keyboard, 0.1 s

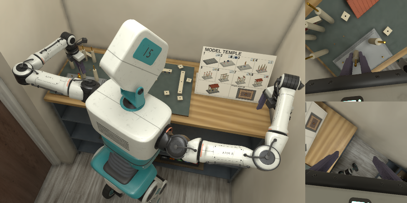R 548 911 606, 9 100 2, 26 0 -97, 128. L -420 1061 1056, 7 99 8, 76 0 -65, 22. Base. Camera 2030, 1 79 61, 100 -2 0

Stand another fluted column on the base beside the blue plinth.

L> f3 x9
